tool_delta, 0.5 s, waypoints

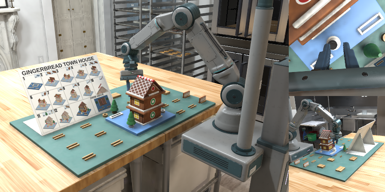R -56 529 1344, 7 94 -33, -98 0 -22, 24. Base. Camera 1547, 0 37 93, 100 0 0

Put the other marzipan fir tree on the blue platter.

R478590491483501549524 B500500500
